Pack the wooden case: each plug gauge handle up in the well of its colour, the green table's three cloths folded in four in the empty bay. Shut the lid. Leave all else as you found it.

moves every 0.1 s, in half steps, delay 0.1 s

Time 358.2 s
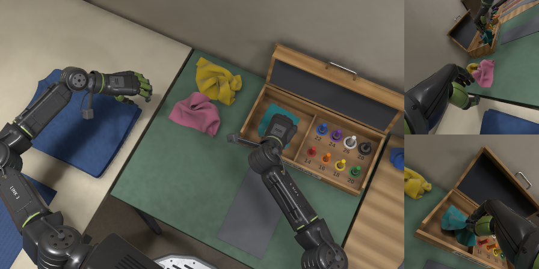C569 R533850382510597521544477587000t513539625i521550626m504554627r488547622l472549609e555816282 L432845405525597504404525486037t515479624i521427625m504427625r487427622l472425609e351801343

R499516491497500502500
R501518497497500502500
R504516502497500502500
R505516507497500502500
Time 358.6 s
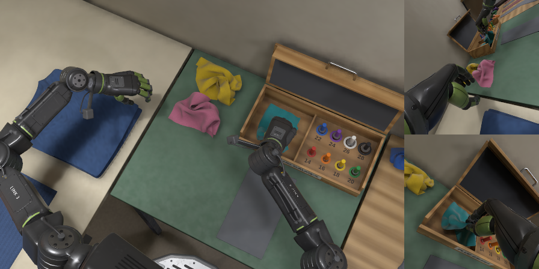C569 R533854381509598518543480588000t513539625i521550626m504554627r488547622l472549609e554818282 L432845405525597504404525486037t515479624i521427625m504427625r487427622l472425609e351801343

R506516508497500502500
R507514510
R508512512498500501500
R508510512498500501500
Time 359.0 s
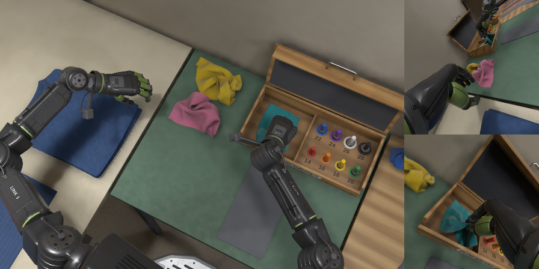C569 R534858383508598516544483588000t513539625i521550626m504554627r488547622l472549609e553818283 L432845405525597504404525486037t515479624i521427625m504427625r487427622l472425609e351801343

R509508513498500501500
R509508513498500501500
R509508513498500501500
R508506512498500501500
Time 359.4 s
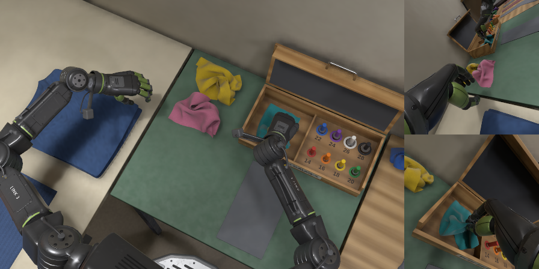C569 R535861386507599514544485589000t513539625i521550626m504554627r488547622l472549609e551818285 L432845405525597504404525486037t515479624i521427625m504427625r487427622l472425609e351801343

R507504510498500501500
R506504505
R505502504
hold
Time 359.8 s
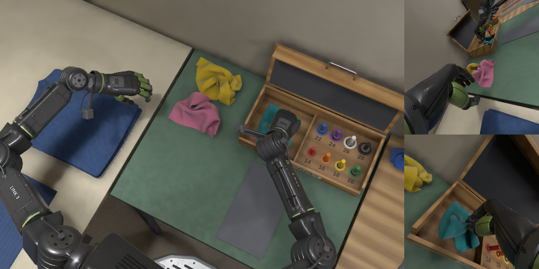C569 R537863389506599512544486589000t513539625i521550626m504554627r488547622l472549609e549818287 L432845405525597504404525486037t515479624i521427625m504427625r487427622l472425609e351801343

hold
hold
R502500499
R501502502498500501500
R503502505
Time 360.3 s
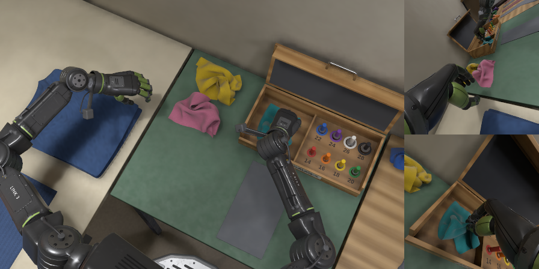C569 R537863389506599512544486589000t513539625i521550626m504554627r488547622l472549609e548818288 L432845405525597504404525486037t515479624i521427625m504427625r487427622l472425609e351801343

R505502507
R507504507
R507504510498500501500
R507504510
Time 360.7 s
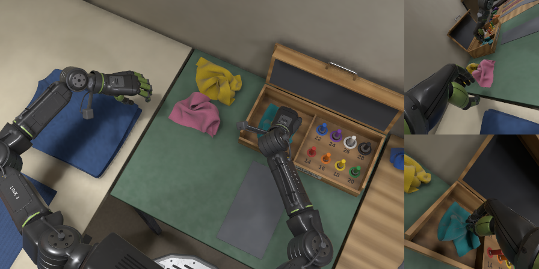C569 R538865392506599511544487589000t513539625i521550626m504554627r488547622l472549609e547818289 L432845405525597504404525486037t515479624i521427625m504427625r487427622l472425609e351801343

R507506510498500501500
R507506510
R507504510
R506506508498502501500
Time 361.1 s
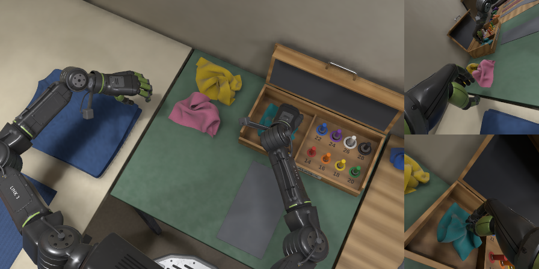C569 R539867394505599510544489589000t513539625i521550626m504554627r488547622l472549609e544817292 L432845405525597504404525486037t515479624i521427625m504427625r487427622l472425609e351801343

R506508508
R506508508
R507508507500500500500
R505508507
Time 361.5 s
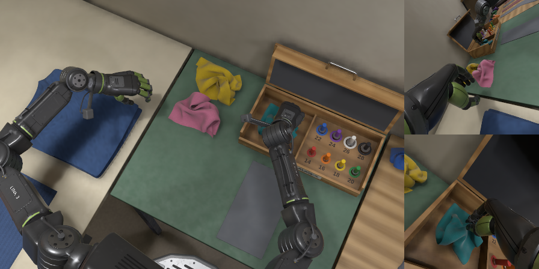C569 R540869397504600509545490589000t513539625i521550626m504554627r488547622l472549609e541816294 L432845405525597504404525486037t515479624i521427625m504427625r487427622l472425609e351801343

R502506503498500501500
R504504502
R503502501
hold
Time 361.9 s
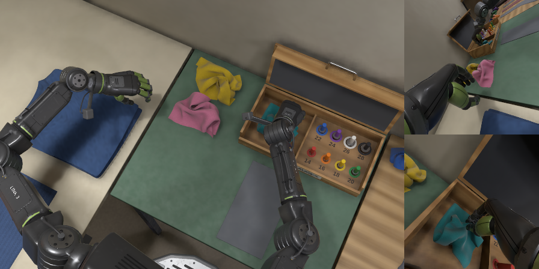C569 R541871398504600508545491589000t513539625i521550626m504554627r488547622l472549609e539816296 L432845405525597504404525486037t515479624i521427625m504427625r487427622l472425609e351801343

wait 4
R501498494
hold
hold
hold
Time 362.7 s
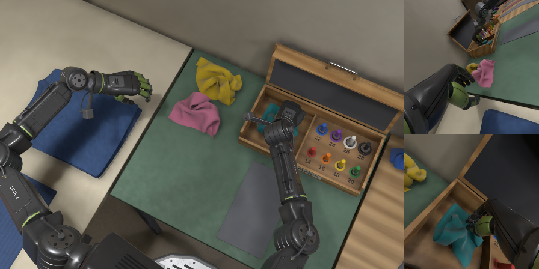C569 R541871398504600508545491589000t513539625i521550626m504554627r488547622l472549609e539816296 L432845405525597504404525486037t515479624i521427625m504427625r487427622l472425609e351801343

R501496497502498499500
R501494497503496498500
R501492497508494497500
R499488498509494496500e513498491
R501486497511494495500
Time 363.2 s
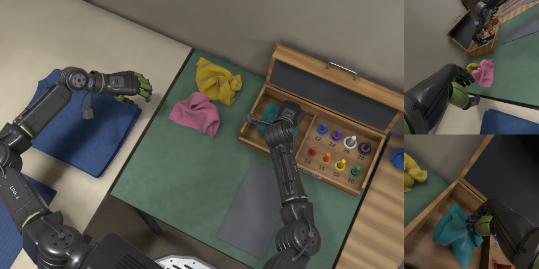C569 R541870399505599511542488590000t513539625i521550626m504554627r488547622l472549609e540817295 L432845405525597504404525486037t515479624i521427625m504427625r487427622l472425609e351801343

R499484498514492495500
R499488498514490495500
R499486498514490495500
R502486499514490495500
